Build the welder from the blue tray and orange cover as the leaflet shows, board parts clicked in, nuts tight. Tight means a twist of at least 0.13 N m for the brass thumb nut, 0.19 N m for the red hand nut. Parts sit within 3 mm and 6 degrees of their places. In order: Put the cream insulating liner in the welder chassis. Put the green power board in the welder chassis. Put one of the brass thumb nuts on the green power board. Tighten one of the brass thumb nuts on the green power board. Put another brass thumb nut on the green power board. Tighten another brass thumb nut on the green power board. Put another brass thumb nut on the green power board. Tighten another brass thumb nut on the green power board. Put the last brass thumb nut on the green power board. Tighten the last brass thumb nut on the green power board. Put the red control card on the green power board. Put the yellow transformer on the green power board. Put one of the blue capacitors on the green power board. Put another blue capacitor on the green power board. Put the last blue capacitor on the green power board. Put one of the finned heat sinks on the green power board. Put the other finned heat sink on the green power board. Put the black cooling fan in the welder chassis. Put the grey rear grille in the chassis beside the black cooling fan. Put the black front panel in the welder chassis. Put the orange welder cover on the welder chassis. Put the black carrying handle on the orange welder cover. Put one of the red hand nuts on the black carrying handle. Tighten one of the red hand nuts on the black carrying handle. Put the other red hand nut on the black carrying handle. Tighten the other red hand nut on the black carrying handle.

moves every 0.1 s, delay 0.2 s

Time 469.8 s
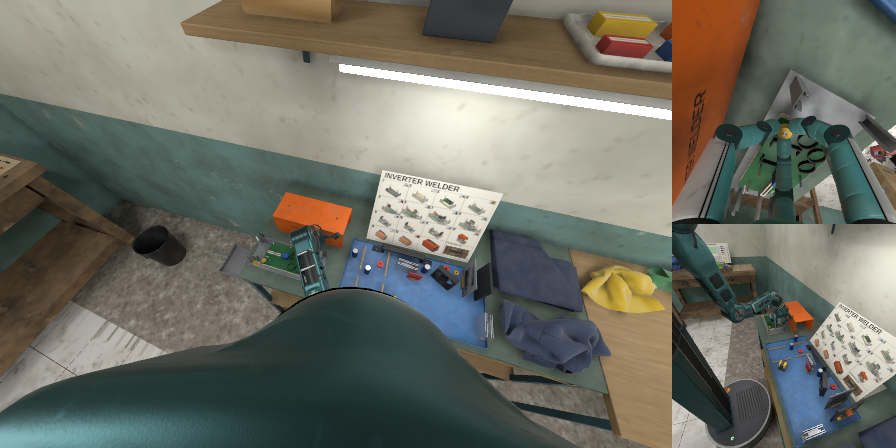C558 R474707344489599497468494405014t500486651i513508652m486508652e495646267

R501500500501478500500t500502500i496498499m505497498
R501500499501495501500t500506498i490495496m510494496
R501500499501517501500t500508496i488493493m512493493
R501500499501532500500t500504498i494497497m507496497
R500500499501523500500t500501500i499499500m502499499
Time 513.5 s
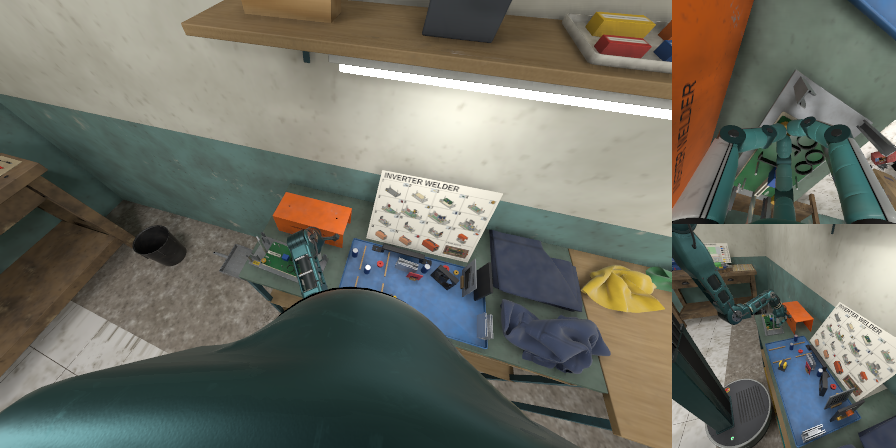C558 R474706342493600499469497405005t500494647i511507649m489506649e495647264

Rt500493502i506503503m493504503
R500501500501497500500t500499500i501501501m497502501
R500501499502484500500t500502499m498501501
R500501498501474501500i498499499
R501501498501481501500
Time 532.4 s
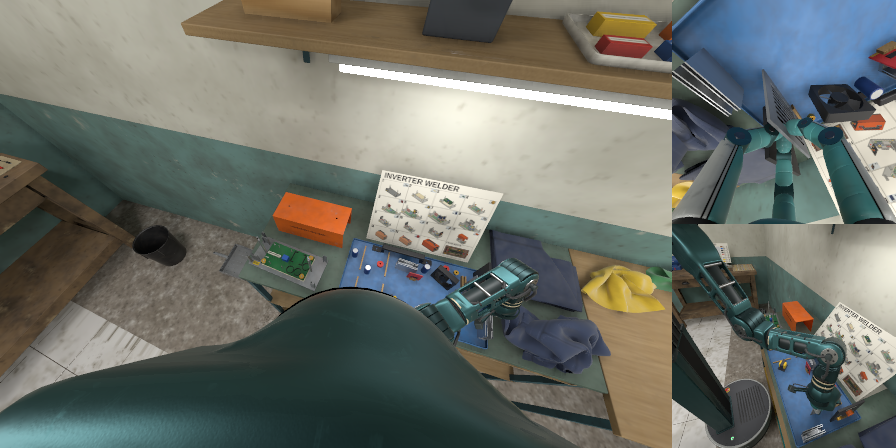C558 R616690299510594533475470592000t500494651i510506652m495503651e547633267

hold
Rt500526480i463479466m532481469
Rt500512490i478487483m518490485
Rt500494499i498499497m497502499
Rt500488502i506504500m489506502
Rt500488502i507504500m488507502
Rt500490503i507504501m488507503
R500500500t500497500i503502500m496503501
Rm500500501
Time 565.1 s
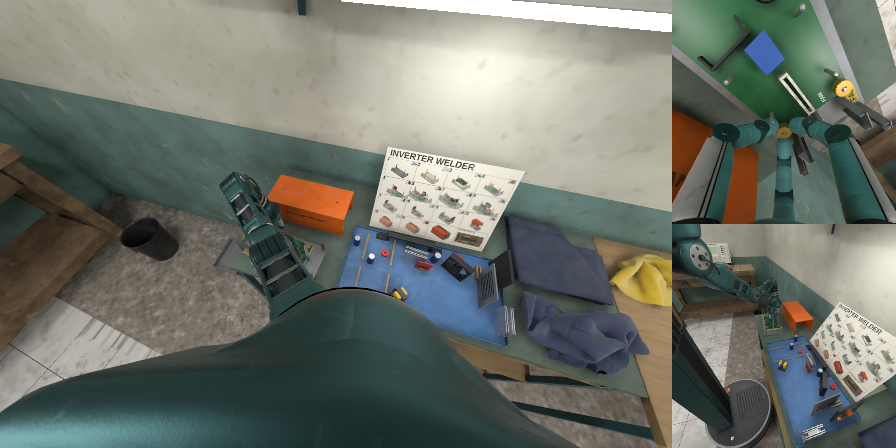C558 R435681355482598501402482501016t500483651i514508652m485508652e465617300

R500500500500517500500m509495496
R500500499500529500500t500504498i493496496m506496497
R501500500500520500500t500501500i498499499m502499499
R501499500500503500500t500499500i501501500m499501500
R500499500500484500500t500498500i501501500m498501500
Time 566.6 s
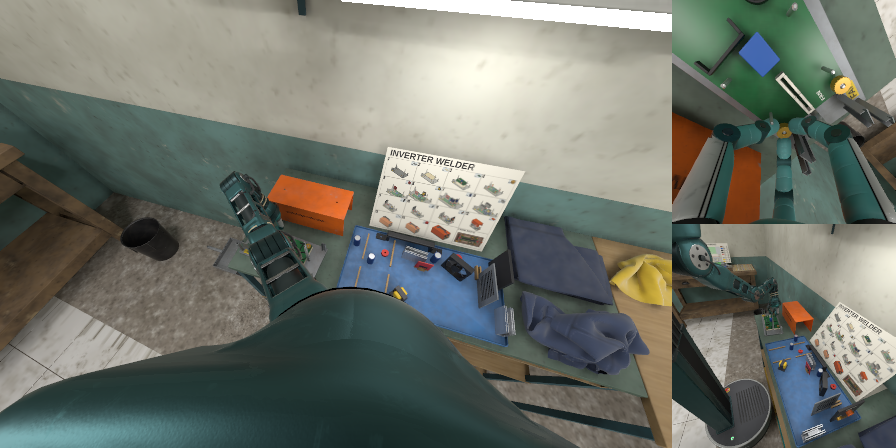C558 R435681356482598502402482506015t500484651i513508652m486508651e465616300

R500500500500497499500t500506498i490494495m509495496
R500500499500516500500t500509496i488493493m511493494
R500500499500529500500t500505498i491495495m507496496
R501500499500522500500i492496496m507496497
hold
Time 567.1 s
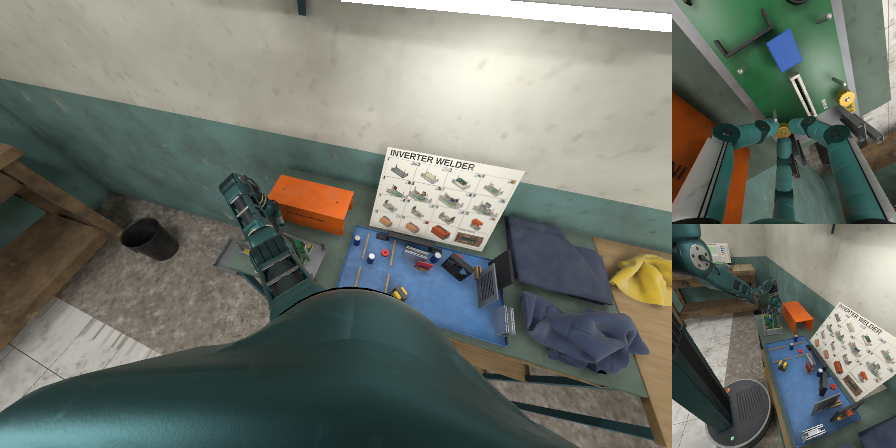C558 R435681356482598498402482488014t500484651i512507651m487508651e465617300

R501500500500501500500t500505498m508495496
Rt500506498i491495495
Rt500505498i492496496m507496496
R501500500500499500500t500501499i497498499m502499499
R501500500500496500500t500499500i501500500m499500500
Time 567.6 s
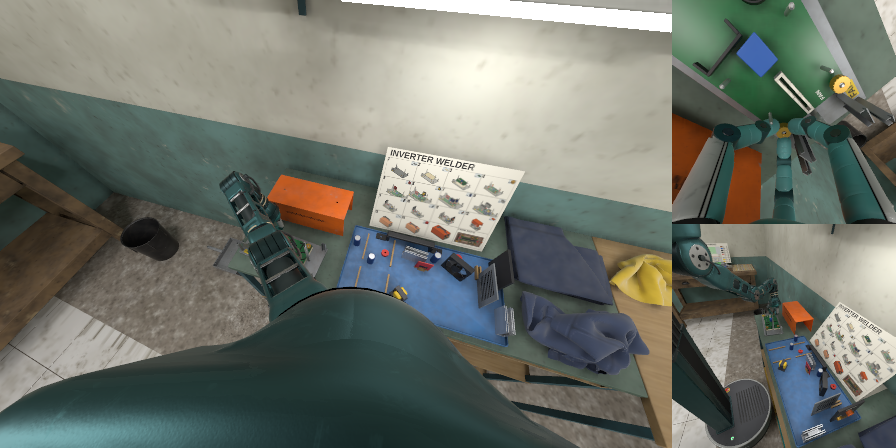C558 R435681356483598502402482507014t500485651i513507652m487508651e465616301

R501500500500482500500t500499500
R501500500500471500500t500498501i499499499
R500500500500480500500t500503499i493496497m506497498
R500500500500497500500t500507497i488493494m511494495
R500500499500517500500t500509496i487492493m513493493
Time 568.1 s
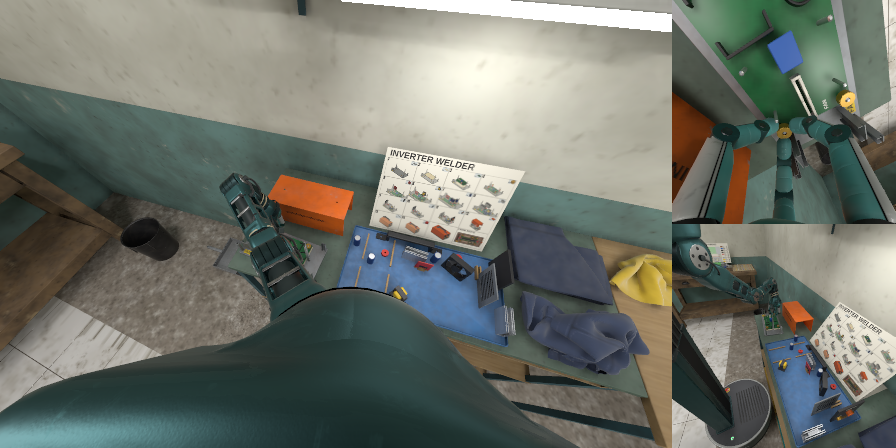C558 R436681356483598497404482479017t500483651i514508652m485509652e465618299

R500500499500529500500t500504498i492495496m508496496
R500500500500520500500t500501500i498499499m502499499
R501499500500503500500t500498500i501501500m499501500
R500499500500484500500i501501500
R500500501500472500500t500498501i499499500
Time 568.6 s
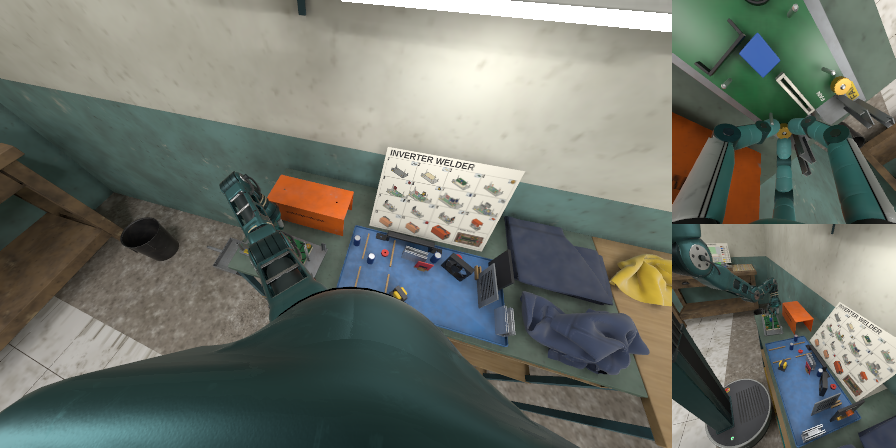C558 R435681355483598502402482505015t500485651i513508652m485508651e465616300

R500500501500479500500t500503500i494497498m505497498
R500500500500496500500t500507498i490494495m510494496
R500500499500517500500t500509496i487492493m513493494
R500500499500529500500t500505498i492495496m507496497
R501500500500520500500t500501499i498499499m502499499
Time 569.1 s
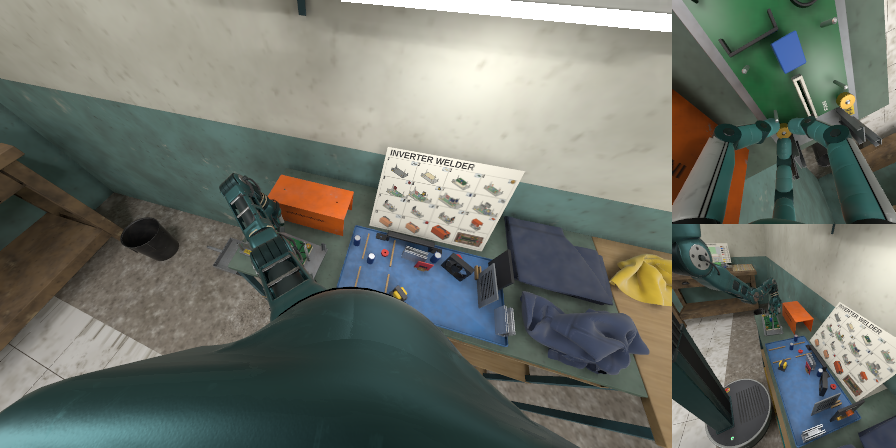C558 R435681356483598497404482479014t500485651i513507652m486508651e465618299

R501499500500504500500t500499500i501501500m499501500
R500500500500484500500t500498500i501501500m498501500
R500500501500471500500t500499501i499499500m501500500
R500500501500479500500t500503499i494497497m505497498
R500500500500497500500t500506498i491495496m509495497
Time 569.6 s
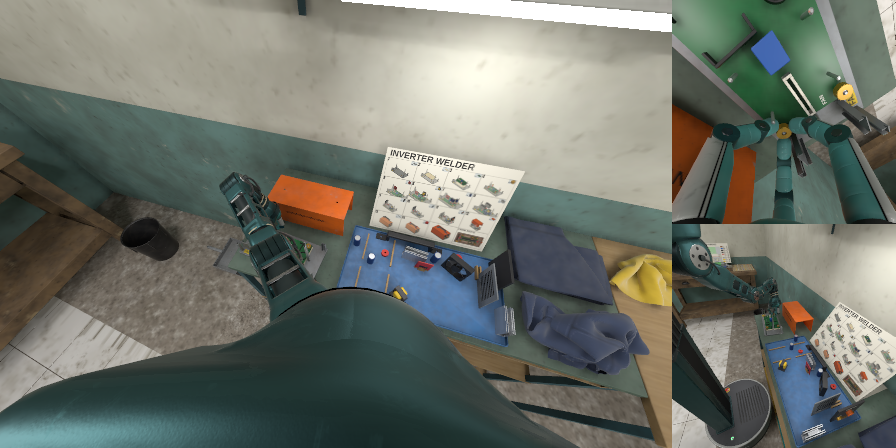C558 R435681355482598499402482489017t500483651i514508652m484509652e465617300

R500500499500517500500t500504498i492496496m507496497
R501500499500529500500t500503499i495497498m505497498
R501500499500520500500t500501499i499499499m501499499
R501499500500503500500t500499500i501501500m499500500
R500500500500484500500t500498500i502501500m499501500
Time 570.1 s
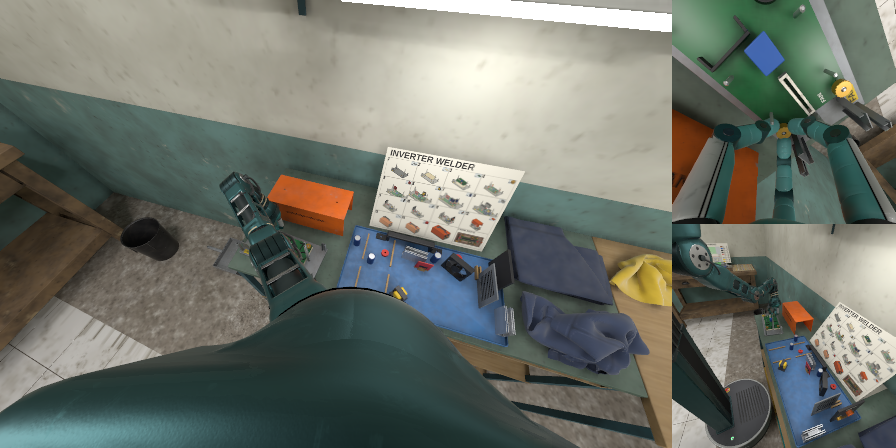C558 R435681355482598502402482504014t500485651i513507652m486508652e465617300

R500500501500471500500t500499501i499499500m501500500
R500500500500479500500t500503499i494497498m505497498
R501500500500497500500t500507498i490494496m509495496
R500500499500517500500t500508496i488493493m512493494
R500500499500529500500t500504498i493496496m507496496
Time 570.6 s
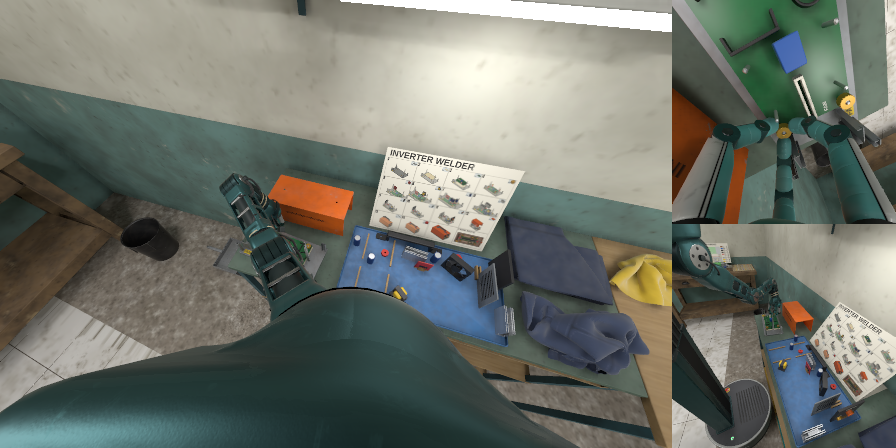C558 R435681355482598497404482478015t500484651i513507652m485508652e465619299

R500500500500520500500t500501500i498499499m502499499
R501499500500503500500t500499500i501501500m499501500
R500499500500484500500t500498500i501501500m498501500
R500500501500471500500t500499501i499499500m501500500
R500500501500479500500t500503499i494497498m505497498
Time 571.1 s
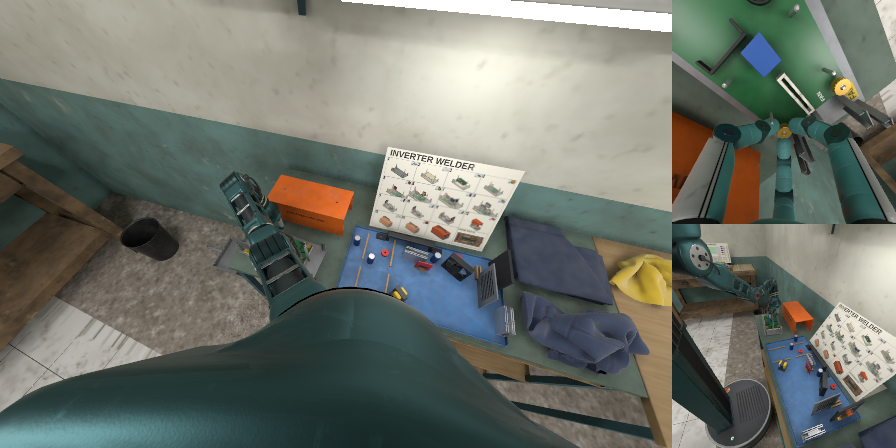C558 R435681355482598501402482501016t500484651i514508652m485509652e465617300

R501500500500497499500t500507498i490494496m509495496
R500500499500517500500t500507497i491495495m509495496
R500500499500529500500t500504498i494496496m506496497
R501500500500520500500t500501499i499499499m502499499
R501499500500503500500t500499500i501501500m499500500
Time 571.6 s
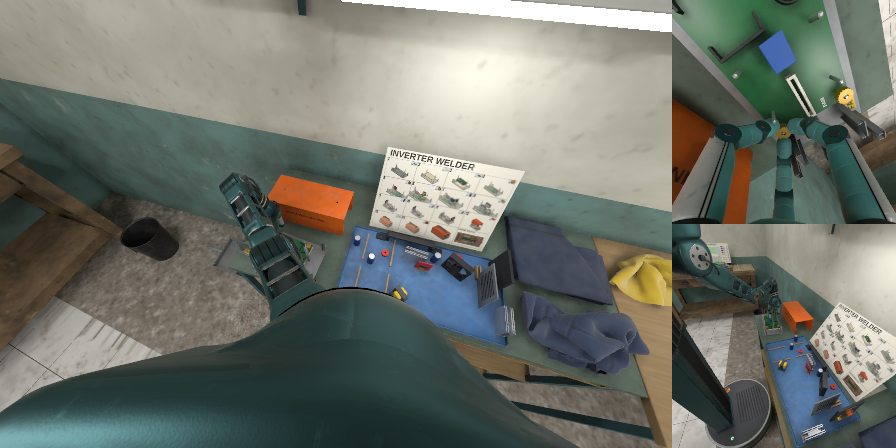C558 R435681355482598500402482495014t500485651i512507652m486508651e465618299

R501499500500484500500t500498500i501501500m498501500
R500500501500471500500t500499501i499499500m501500500
R500500501500479500500t500503499i494497498m505497498
R500500500500497500500t500507497i490494495m509495496
R500500499500517500500m509495496
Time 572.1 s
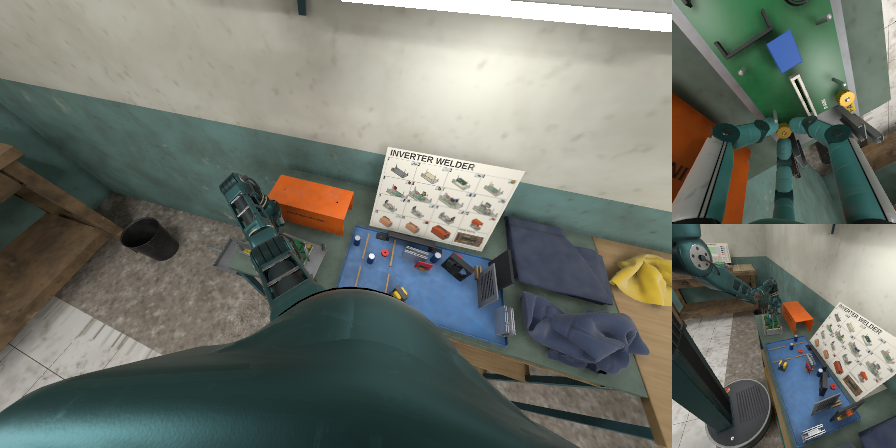C558 R435681356483598497404482479017t500483652i514508652m485509652e465618299

R500500499500529500500t500504498i494496496m506496497
R501500499500520500500t500501500i498499499m502499499
R501499500500503500500t500499500i501501500m499501500
R500500500500484500500t500498500i501501500m498501500
R500500501500472500500t500499501i499499500m501500500
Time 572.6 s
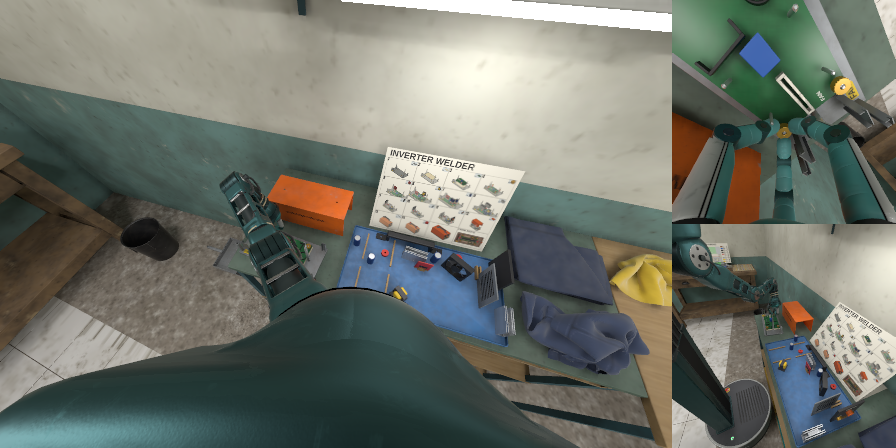C558 R435681355482598502402482505015t500485651i513508652m486508652e465616300

R500499500500479500500t500503499i495497497m505497498
R500500500500496500500t500507498i490494496m509495496
R500500500500517500500i491495495m509495496
R500500499500529500500i492495496
R501500500500521500500
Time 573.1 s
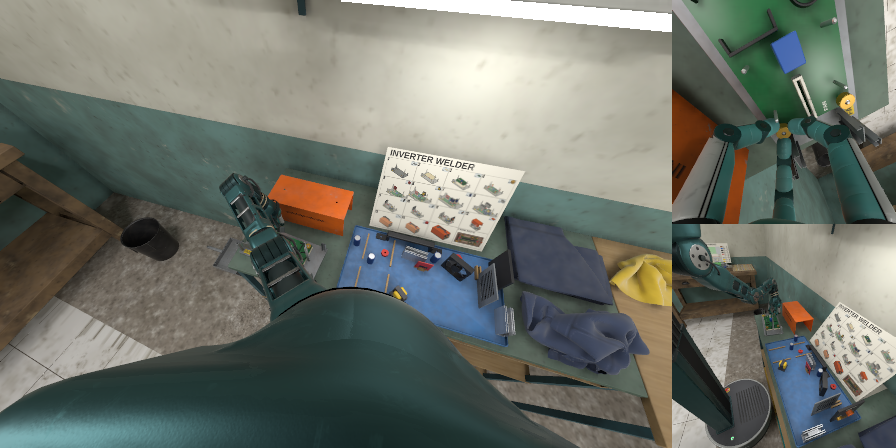C558 R435681355482598497403482483014t500485651i512507652m486508651e465618299

R501500500500508500500t500506497m509495496
Ri491495495
Rt500507497i489494495m510494495
Rt500505498i491495496m508495496
R500500500500499500500t500502500i497498499m503498499
R500500500500496500500t500499500i501500500m499500500
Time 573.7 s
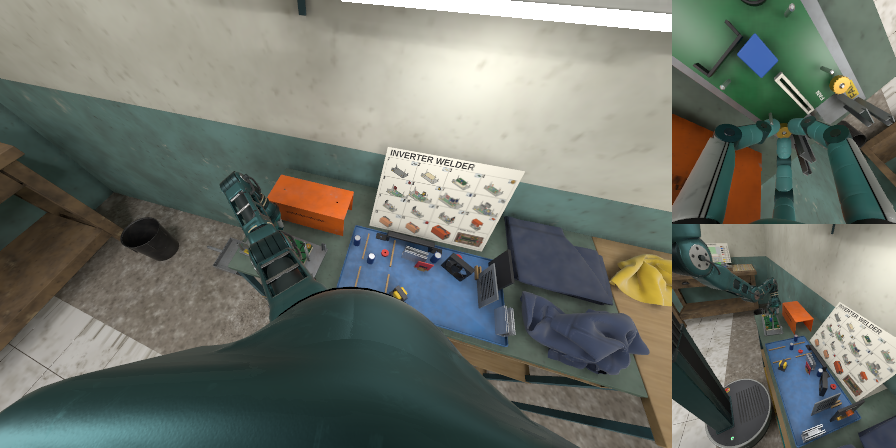C558 R435681355482598502402482507013t500485651i512507652m486508651e465616301

R500500500500482500500t500499500i501501500m499501500
R500500501500471500500t500498499i501501499
R500500501500479500500m499500500
hold
R500500500501499500500
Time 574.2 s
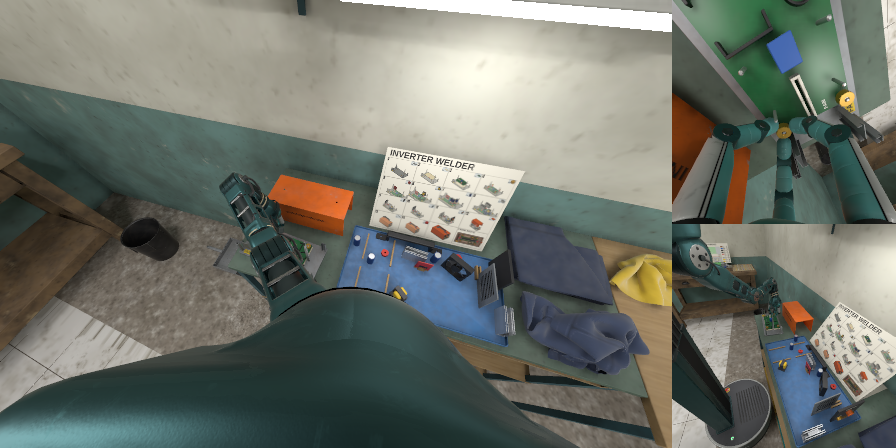C558 R435680355482598497403482483017t500483652i514508652m485509652e465618299

hold
hold
hold
R499500500501500498500t500499500i501501500m499501499
R499500500502501497500
R499500500501501498500t500499501i502501501m499501500
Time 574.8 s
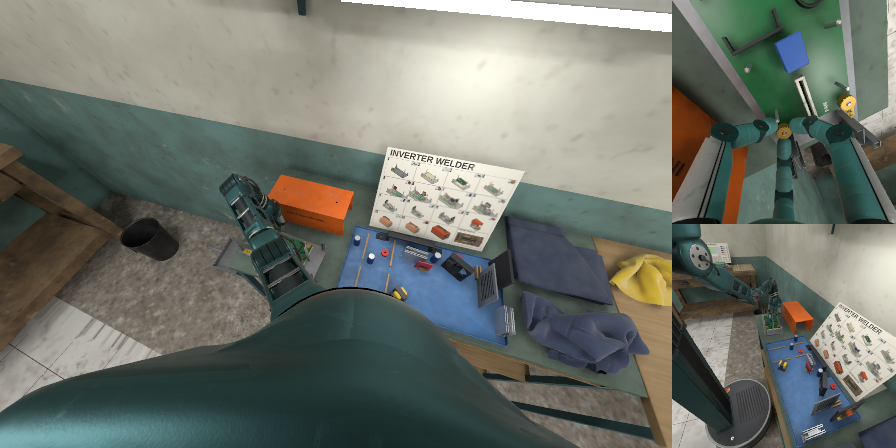C558 R435681356483598497404482476018t500482651i514508651m484509652e466619299

R500501500500500499500t500498501i502501501
R500500500t500498501i502501501m499501501
hold
Ri502501500
hold
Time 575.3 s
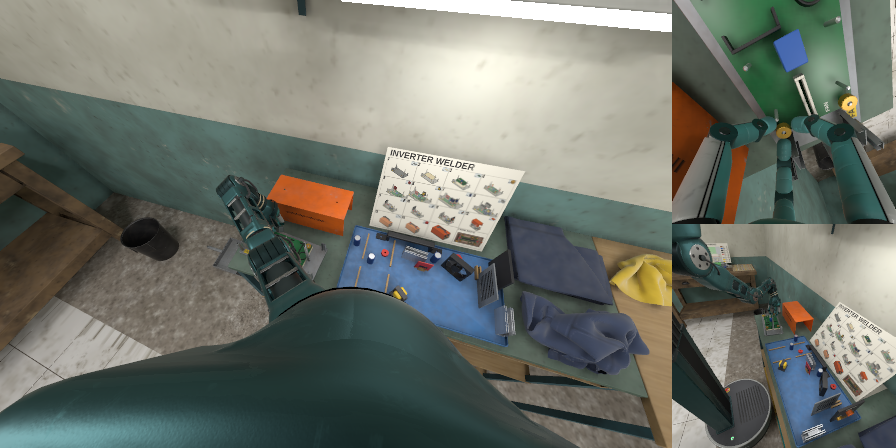C558 R435681356486599499404486477022t500481652i516510652m483510652e464618298

Rt500499500
hold
Rt500502500i498499500m502499500
R500500500500501500500t500504500i496498500m504498500
R500500500500504500500
R500500500500516500500t500501500i498499499m502499499
R500500499500526500500t500504498i494496497m506496497
R501500499500519500500t500508497i490494495m510494495
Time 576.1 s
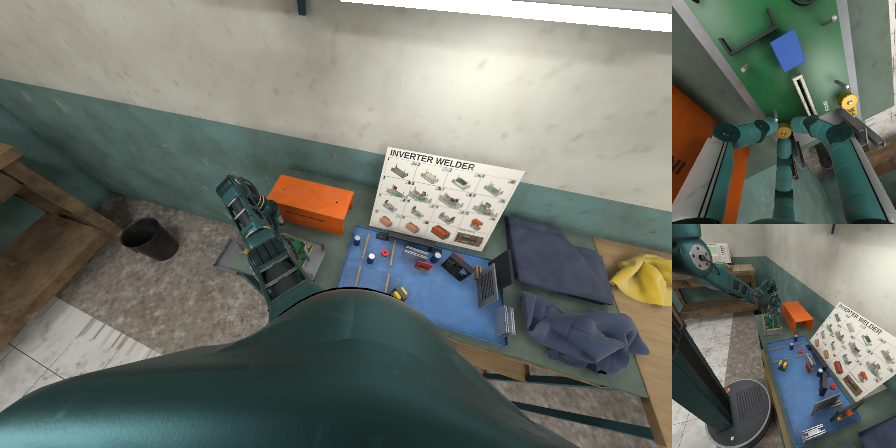C558 R435681356486599499403486479018t500483652i515509652m485509652e464618299

R501500500t500509496i489493494m512493494
Rt500506498i493496497m508495496
Rt500505498
Rt500504498i495497497m506497497
R500500500500499500500t500501499i498499499m502499499
R500500500500496500500t500499500i500500499m499500500
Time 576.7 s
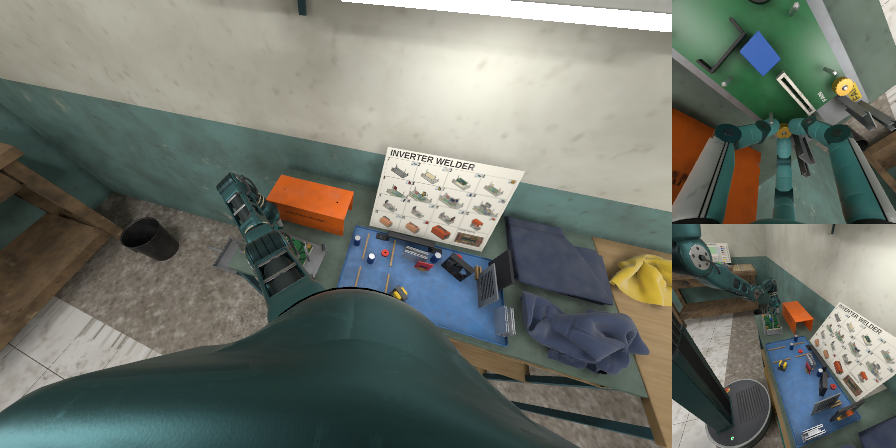C558 R435681356486599503401486504014t500485652i513507651m487508651e463615301

R500500500500484500500t500499500i501501500
R500500500500474500500t500499500i501501500m499501500
R500500500500481500500
Rt500499500
R500500500
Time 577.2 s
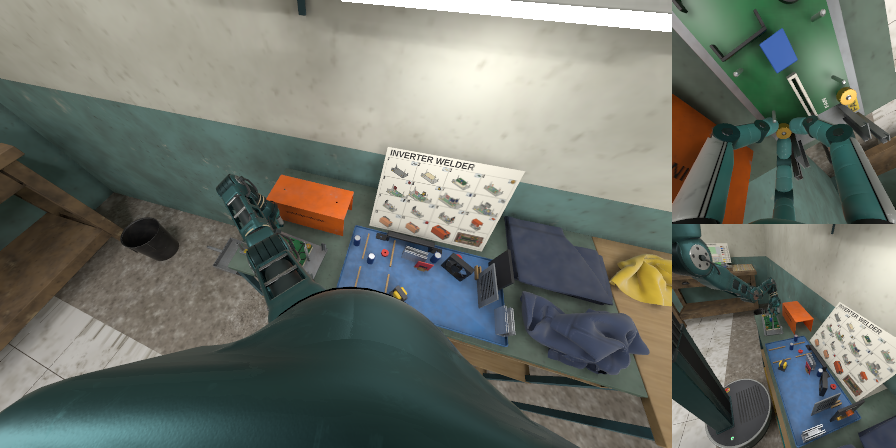C558 R435681356486599499403486482017t500483652i514508651m485509652e464618299

hold
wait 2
R500500500500501500500t500500501i500500501m500500501
R500500500500504500500t500501500i500500501m501499500
R500500499500516500500t500504498i495497498m506497497
R500500499500526500500t500506497i492495496m509495496
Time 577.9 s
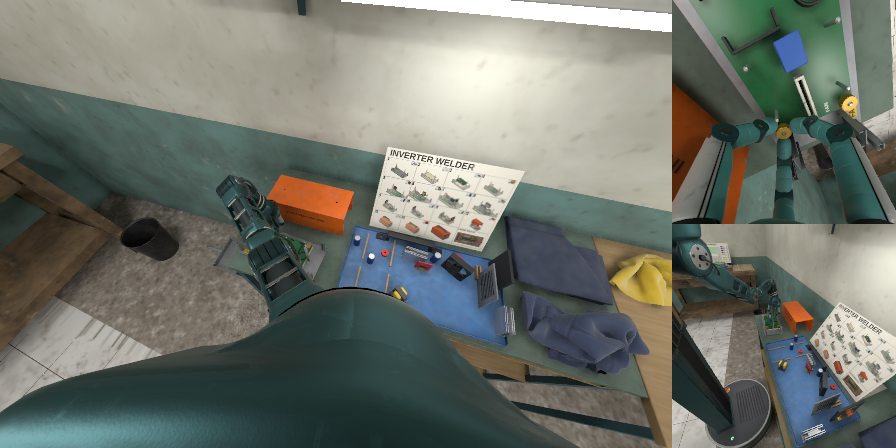C558 R435681356486599499404486477018t500482652i515509651m485509652e464618298

R500500500500518500500t500503498i495497497m505497497
R500499500500502500500t500499501i501501500m500500499
R501499500500485500500t500496501i504503501m496502501
R501499500500475500500t500499501i500500501m500500501
R500500500500482500500t500504499i494497498m506496498
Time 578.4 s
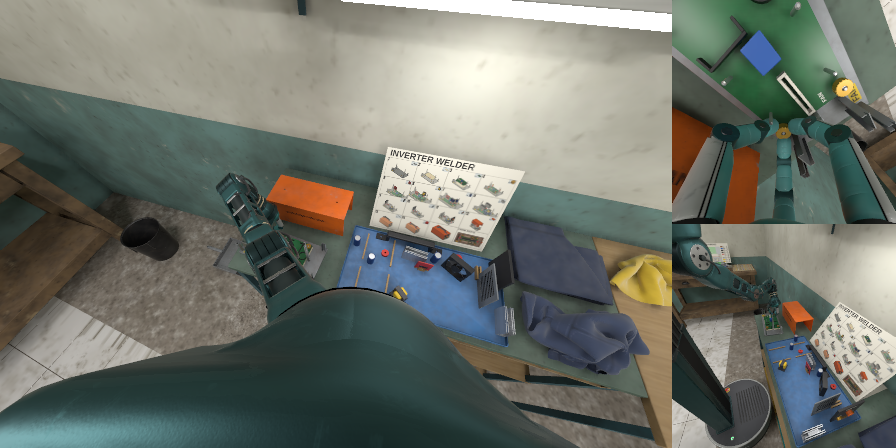C558 R435681355486599502401486502015t500483651i513508651m486508651e463615300

R500500500500497500500t500509496i488493494m512493494
R500500500500515500500t500509496i488493493m513492493
R500500500500526500500t500506497i491495495m510494494
R500500500500519500500m510494495
Rt500504498i494496497m508496496
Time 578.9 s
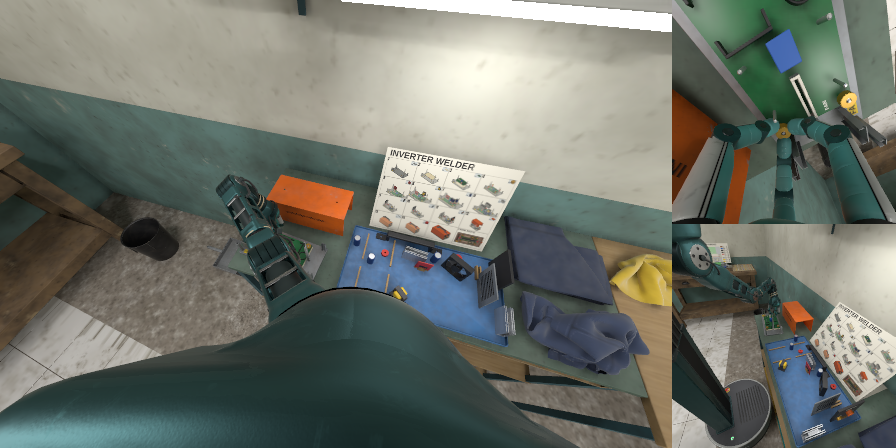C558 R435681355486599499403486483013t500485651i512507651m486508651e464617299

hold
hold
R501500500500499500500t500502499i497498498m504498498
R501500500500496500500t500501500i499500500m501500500
R501500500500484500500t500499500i501500500m499500500
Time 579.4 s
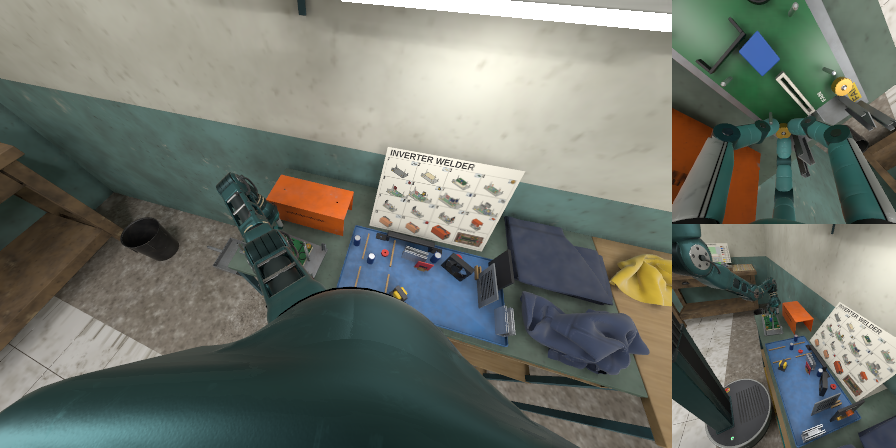C558 R435681355486599502401486504014t500484651i512507651m487508651e463615301

R501500501500474500500t500498500i501501500m499501500
R500500500500481500500
R500500500
R500500500t500501500
Rt500501500
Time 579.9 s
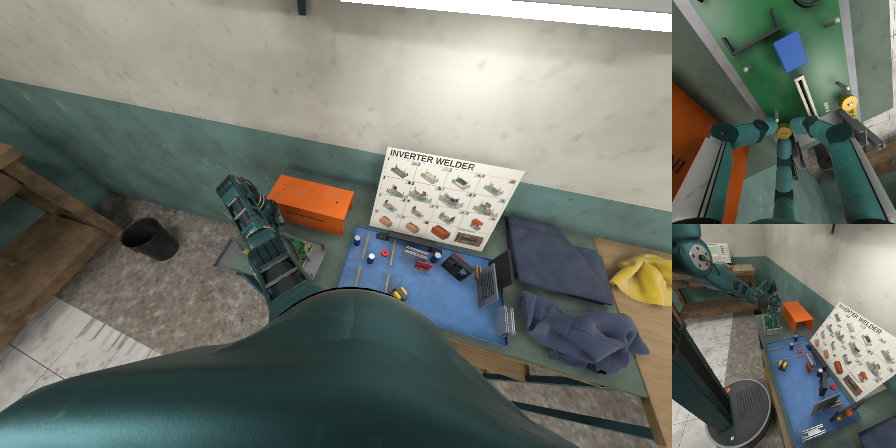C558 R435681356486599498404486477018t500482651i514508651m485509652e464618299

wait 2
R500500500500501500500t500498501i501501501m499500500
R499500500500504500500t500501500i497498499m504498499
R499500500500516500500t500505498i492496496m509495496
R500500499500526500500t500509496i488493493m513493493
R501499500500519500500t500507497i491495495m509495495
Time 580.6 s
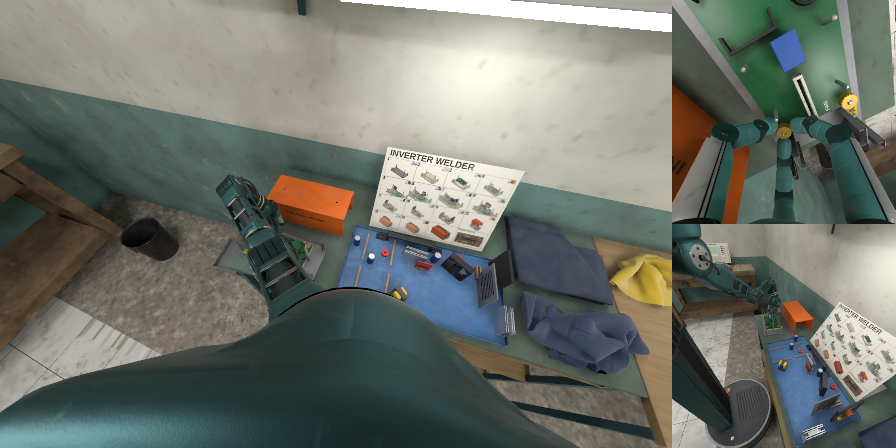C558 R435681356486599499403486479018t500482652i514508652m485509652e464618299

hold
hold
R501499500500499500500t500505498i493496497m507496497
R500499500500496500500t500502499i498499499m502499499
R500499500500484500500t500499500i501500500m499500500
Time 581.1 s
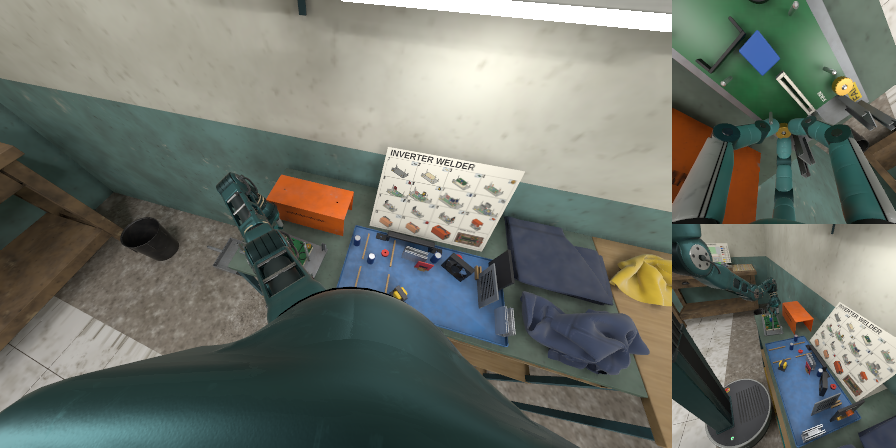C558 R435681356486599503401486504014t500484651i513507651m487507651e463615301

R500500500500474500500t500499500
R501500500500481500500
hold
hold
hold
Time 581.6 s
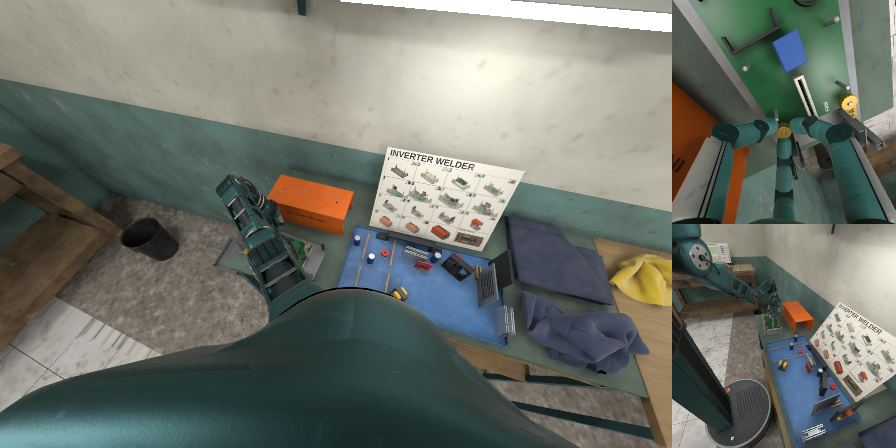C558 R435681356486599498404486477017t500483651i514508651m485508651e464618299

hold
R500500500500499500500
Ri500500499
R500500500500499500500m501499499
hold
hold
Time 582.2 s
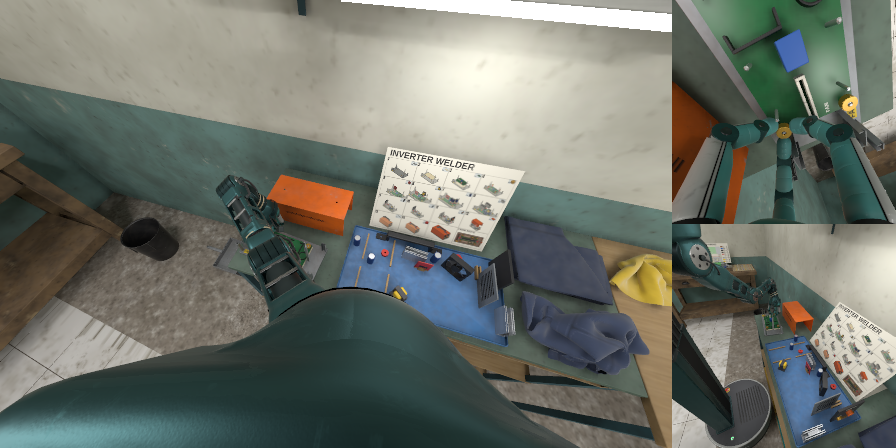C558 R435681356486599498404486476017t500483651i514508651m486508651e464618298

Rt500501501i499500502m498501501
hold
Rt500498501i502501501
Rt500502499i497498498m504498499
Rt500507497i491495495m510494496
Rt500509496i490494495m511493495
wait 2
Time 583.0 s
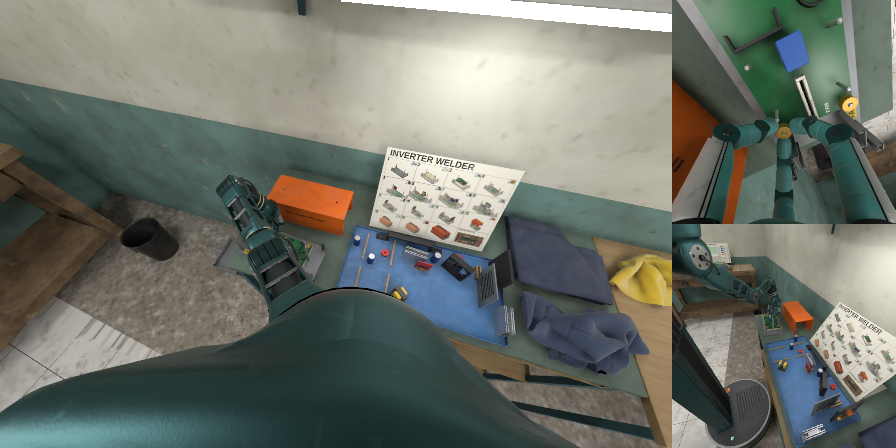C558 R435681356486599498404486476014t500484651i513508651m487508651e464618298

R500500500500508500500m510494495
R500500499500523500500
R500499499500525500500t500504499i495497498m505497498
R500499500500513500500t500501500i501500500m501500500
Rt500499500m499500500
Rt500498500i502501500m499501500
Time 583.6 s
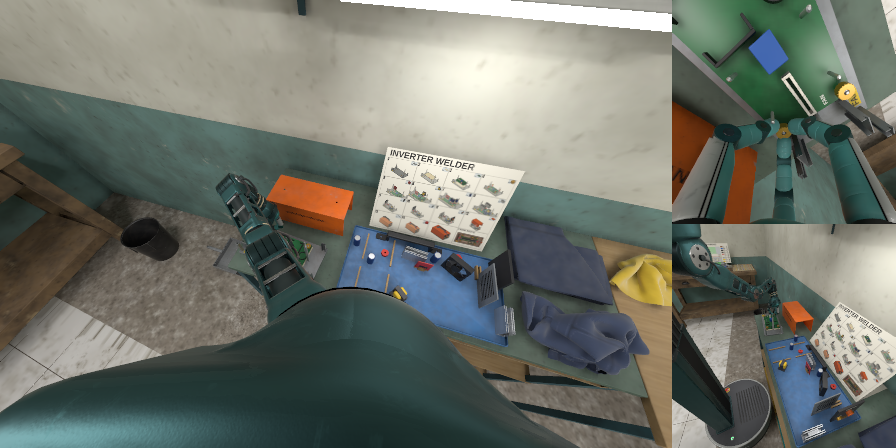C558 R435681355486599502401486500014t500485651i513507651m487508651e463615300

R500500500t500499499
hold
R500500500500492500500
R500500500500477500500
R500500500500475500500
R501500500500487500500
